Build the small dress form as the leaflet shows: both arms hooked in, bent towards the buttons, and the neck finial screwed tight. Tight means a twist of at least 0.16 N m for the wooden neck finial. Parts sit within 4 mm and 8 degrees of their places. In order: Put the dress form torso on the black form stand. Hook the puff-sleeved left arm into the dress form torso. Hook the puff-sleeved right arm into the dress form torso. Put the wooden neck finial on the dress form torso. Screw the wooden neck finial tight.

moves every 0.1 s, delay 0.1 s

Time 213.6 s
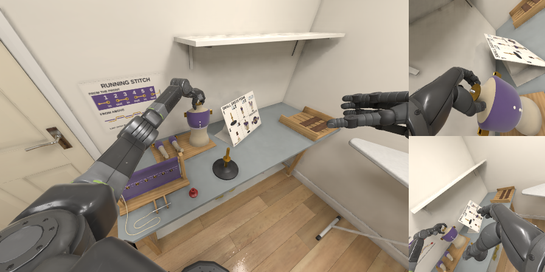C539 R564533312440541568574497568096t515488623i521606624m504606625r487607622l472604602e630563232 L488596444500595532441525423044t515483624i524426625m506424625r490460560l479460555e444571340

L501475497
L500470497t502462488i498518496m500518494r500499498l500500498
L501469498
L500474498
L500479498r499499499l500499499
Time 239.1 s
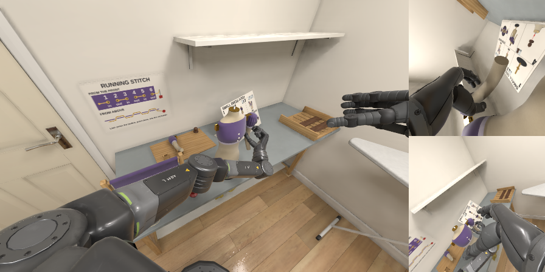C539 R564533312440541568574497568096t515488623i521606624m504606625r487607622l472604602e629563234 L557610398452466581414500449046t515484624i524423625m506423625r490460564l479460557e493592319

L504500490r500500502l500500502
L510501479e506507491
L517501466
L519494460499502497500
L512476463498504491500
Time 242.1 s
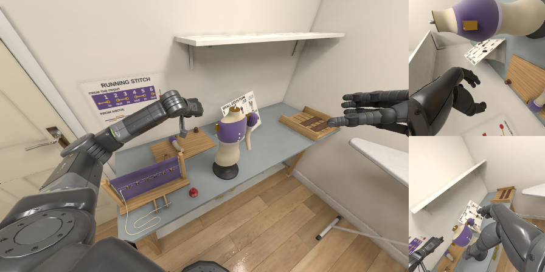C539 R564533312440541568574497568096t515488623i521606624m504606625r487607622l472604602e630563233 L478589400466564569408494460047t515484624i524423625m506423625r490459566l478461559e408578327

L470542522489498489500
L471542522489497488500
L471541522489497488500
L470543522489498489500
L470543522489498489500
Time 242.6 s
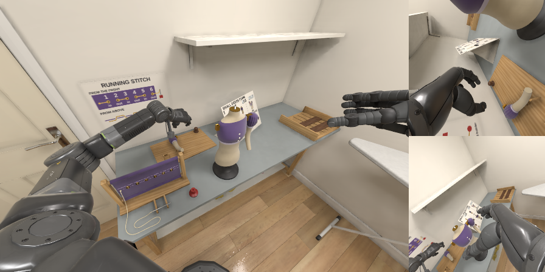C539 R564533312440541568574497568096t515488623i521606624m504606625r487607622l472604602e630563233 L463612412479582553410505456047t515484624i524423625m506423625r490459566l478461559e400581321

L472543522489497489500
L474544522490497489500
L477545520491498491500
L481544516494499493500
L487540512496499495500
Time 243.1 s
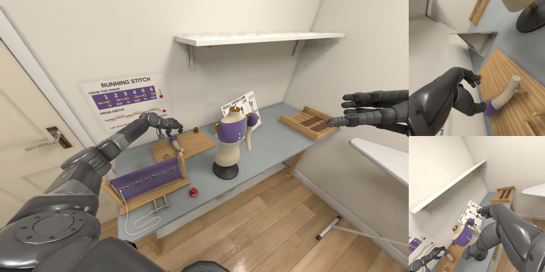C539 R564533312440541568574496567096t515488623i521606624m504606625r487607622l472604602e630563233 L450636422493593536414512451047t515484624i524423625m506423625r490459566l478461559e406588322

L493531507
L498520504
L499508501
L500503499
hold
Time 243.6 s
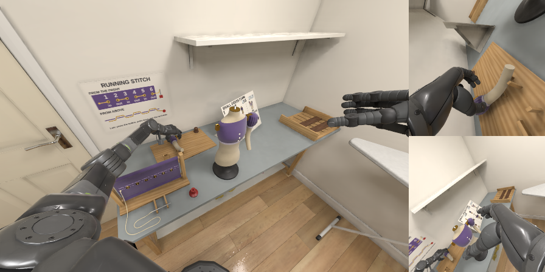C539 R564533312440541568574497568096t515488623i521606624m504606625r487607622l472604602e630563233 L448649426496594533414514450047t515484624i524423625m506423625r490459566l478461559e415593325

hold
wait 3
L500498499
Lt500498500i500501500m500501500
L500505500t500497500
L501514501t501487498i499506499m500506498r500500499l500500499
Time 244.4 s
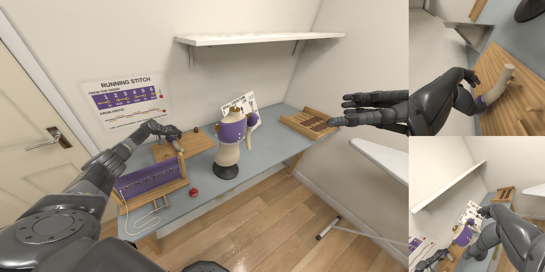C539 R564533312440541568574497568096t515488623i521606624m504606625r487607622l472604602e630563233 L448649426496594534414514450045t515483625i524423625m506423625r490459566l478461559e415593325

L501522503t500497500i500503500m500503500r500500501l500501500
L501525504t500491498i499505499m500505499r500500499l500500499
L500524504t499504501i500499501m500499501r500500501l501500501
L500519503500500500500
L500511501
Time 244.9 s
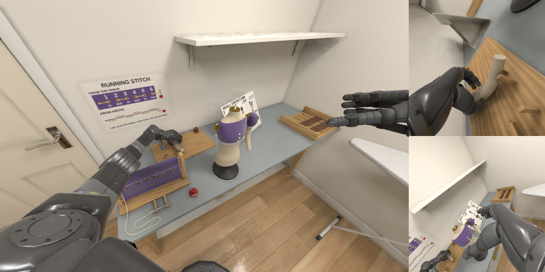C539 R564533312440541568574497567096t515488623i521606624m504606625r487607622l472604602e630563233 L448661428496594533414514450034t515476624i523427625m506428625r490459566l479461559e426595328

hold
hold
L500499498
hold
Lt500495500i500505500m500504500
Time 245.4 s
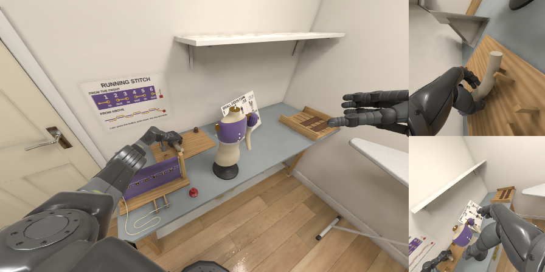C539 R564533312440541568574496568096t515488623i521606624m504606625r487607622l472604602e630563233 L448663428496594533414514450039t515479625i523426626m506426625r490459566l479461560e431594330

Lt500494500i500506500m500505500
Lt500494500i500507500m500505500
L500498499t500495500i500507500m500505500
Lt500501500i500507500m500505500
Lt501490497i500505498m500504498r500500499l500500499
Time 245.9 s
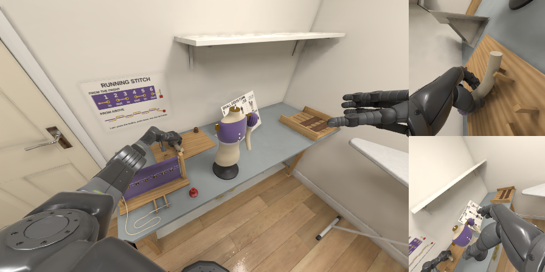C539 R564533312440541568574497568096t515488623i521606624m504606625r487607622l472604602e630563233 L448663428496594533414514450028t515475625i524433626m506432626r490459566l479461560e431594330

Lt503475492i499510496m500509496r500500497l500500497
Lt505462485i498515494m499513494
L500497499t504463485i497517494m499515494r500500497l501500497
L500493499i497518494m499516493r500500497l501500498
L500487499r500500497l501500498
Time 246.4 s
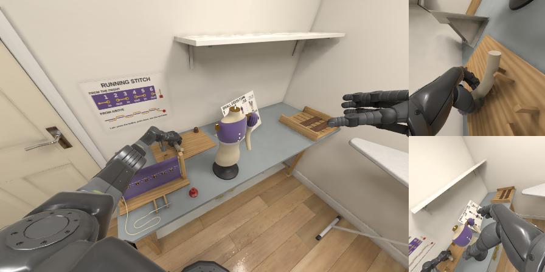C539 R564533312440541568574497568096t515488623i521606624m504606625r487607622l472604602e630563233 L448663428496594533414514450024t515473624i523434625m506433625r490460563l479461556e431594330

L500480499i498519494r500500497l500500498
L500475499r500500497l500500498
L500473498e479492497
L501475498r500499497l500499498
L501481499
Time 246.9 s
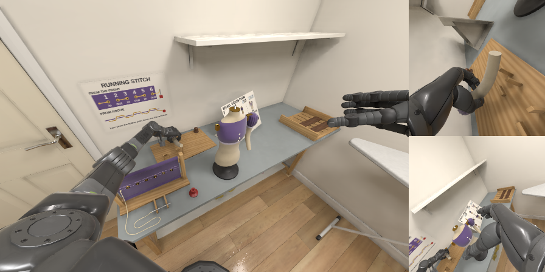C539 R564533312440541568574496568096t515488623i521606624m504606625r487607622l472604602e630563233 L448653428496594533414514450024t515473624i524434626m506433625r491460559l479461553e422594328

L500488499
L500492499r499499499l500499499
hold
L500497499
Lr500499499l500499499
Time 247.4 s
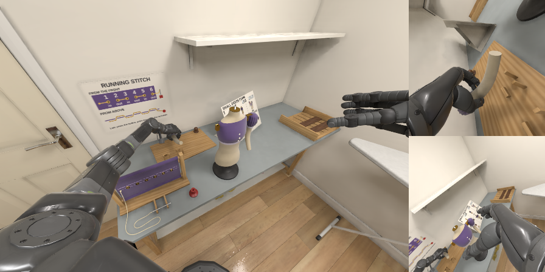C539 R564533312440541568574497568096t515488623i521606624m504606625r487607622l472604602e630563233 L448649428496594533414514450024t515473624i524434626m506433625r490458557l478459552e418592327

hold
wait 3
L502498498
hold
hold
hold
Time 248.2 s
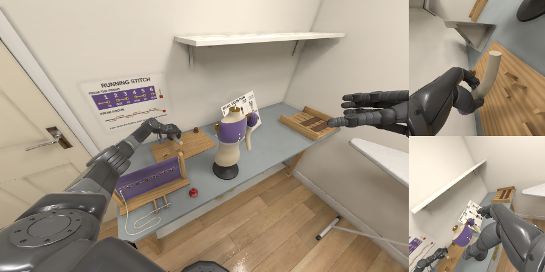C539 R564533312440541568574497568096t515488623i521606624m504606625r487607622l472604602e630563233 L448649428496594533414514450024t515473624i524434626m506433625r490458556l478458551e418592327

L504491496503501502500
L509482492505502504500
L515471486509503507500
L520464482512505509500
L524458478515506510500
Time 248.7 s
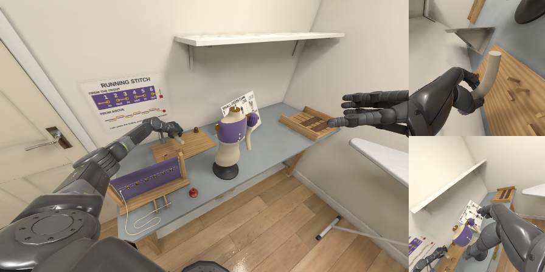C539 R564533312440541568574497568096t515488623i521606624m504606625r487607622l472604602e630563233 L452640425490590542412512454024t515473624i524434626m506433625r490458556l478458551e411591324

L526456476516506511500
L527457474516506510500
L527458474516506509500
L526459472517506508500
L526462470518505507500
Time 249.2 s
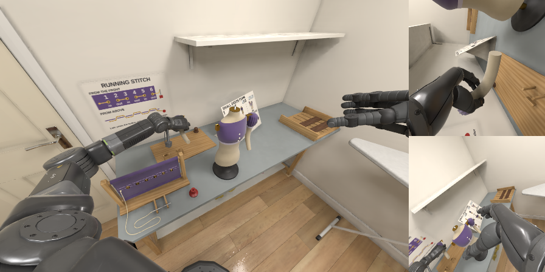C539 R564533312440541568574497568096t515488623i521606624m504606625r487607622l472604602e630563233 L465618414481572567406507467024t515473624i524434626m506433625r490458556l478458551e399584318

L525466467519505505500
L524471464520504503500
L520478464519503503500
L517483464520503504500
L514488466520502505500
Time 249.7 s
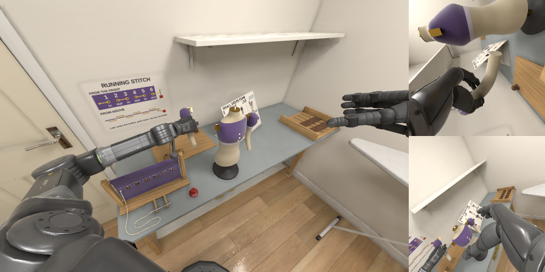C539 R564533312440541568574497568096t515488623i521606624m504606625r487607622l472604602e630563233 L477603397482544588403509476024t515473624i524434626m506433625r490458556l478458551e394587313

L512491466520501505500
L509493467520500506500
L507494469520500506500
L506496469520499506500
L505497470519499507500
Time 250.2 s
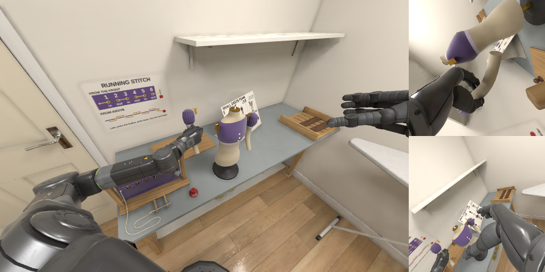C539 R564533312440541568574497568096t515488623i521606624m504606625r487607622l472604602e630563233 L482598381481509598402507481024t515473624i524434626m506433625r490458556l478458551e394597305

L507498470519499507500
L510499472519499506500
L519502479518499506500
L529504487515499505500
L535505496510499504500e534527503
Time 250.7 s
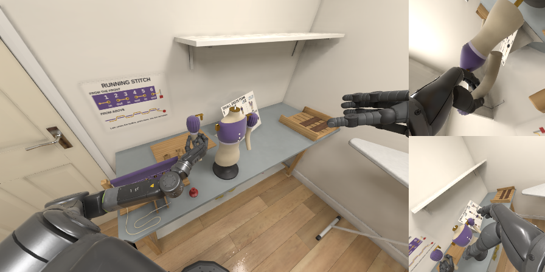C539 R564533312440541568574496568096t515488623i521606624m504606625r487607622l472604602e630563234 L489597368481475595402502480024t515473624i524434626m506433625r490458556l478458551e398609297

L535506503506500502500
L529506507
L521505506
L512502503
L505500501
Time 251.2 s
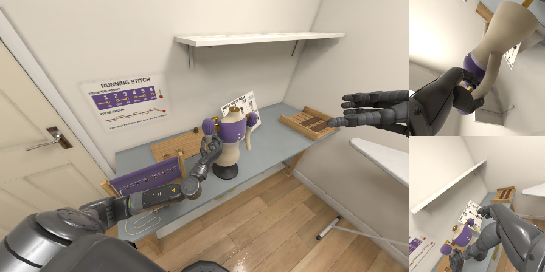C539 R564533312440541568574497567096t515488623i521606624m504606625r487607622l472604602e629563233 L503600369481467592402502480024t515473624i524434626m506433625r490458556l478458551e413620298

hold
hold
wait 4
L499500500
hold
L499500501
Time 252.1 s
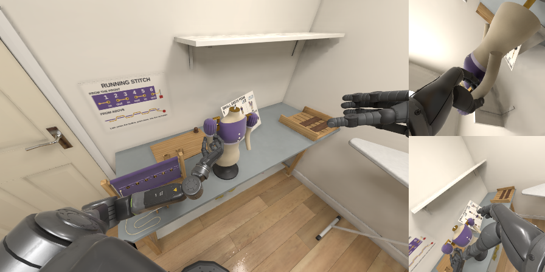C539 R564533312440541568574497568096t515488623i521606624m504606625r487607622l472604602e630563233 L504600369481467593402501480024t515473624i524434626m506433625r490458556l478458551e415620299

hold
L499499500
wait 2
L499500500
L499502500499500500500
L499504500
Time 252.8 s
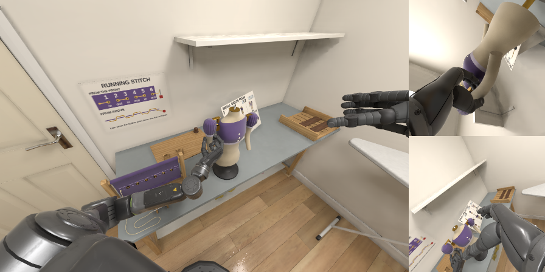C539 R564533312440541568574496568096t515488623i521606624m504606625r487607622l472604602e630563233 L503600369481467593402501480024t515473624i524434626m506433625r490458556l478458551e414620299

L499504499498501500500
L499504499
L499504500
L499505500
L500504500
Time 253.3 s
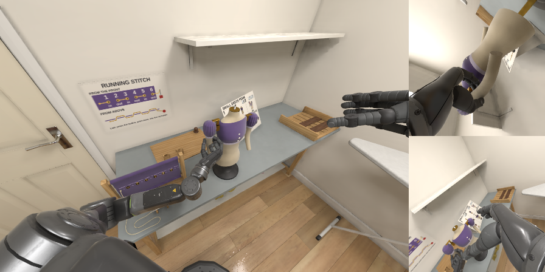C539 R564533312440541568574496568096t515488623i521606624m504606625r487607622l472604602e630563233 L503603370482470593402501481024t515473624i524434626m506433625r490458556l478458551e414620298

L500504500
L500505500
L500505499
L499505499
L499505500
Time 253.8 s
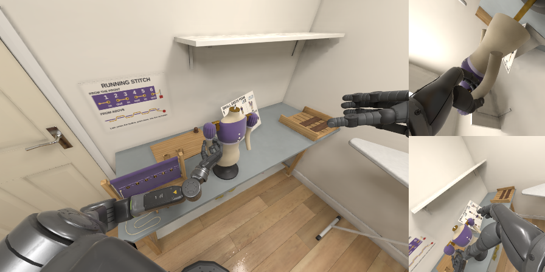C539 R564533312440541568574497568096t515488623i521606624m504606625r487607622l472604602e630563233 L503606370482469593402501481024t515473624i524434626m506433625r490458556l478458551e414621297

L500504500
L500504499
L500504499i497520493m500516494r500499500
L499504500
L499504500
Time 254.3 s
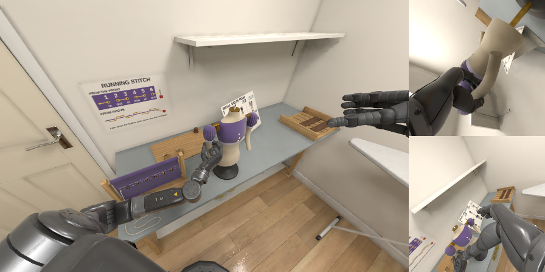C539 R564533312440541568574497568096t515488623i521606624m504606625r487607622l472604602e630563233 L503609369482470594402501481024t515473624i524434626m506433625r490457556l478458551e414622296

L499503500
hold
hold
Lt503473490i499515495m499512495
Lt501490498i500505499m500504499
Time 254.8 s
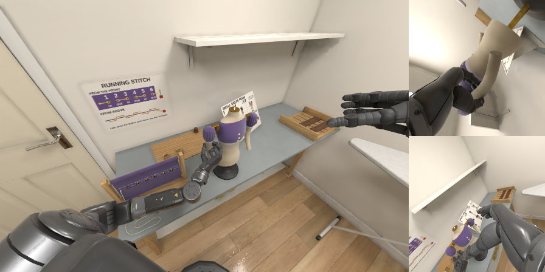C539 R564533312440541568574496568096t515488623i521606624m504606625r487607622l472604602e630563234 L503610370482469593402501481024t515473624i523434626m507433625r490457556l478458551e414622296

Lt500501500i500499500m500499500
Li499499500m500499500
L500500500t500501500i499498500m500498500
Lt500502500i500498500m500498500
Lt500506500i500495500m500495500r500501501l500501501
Lt500509500i500491500m500491500r500500503
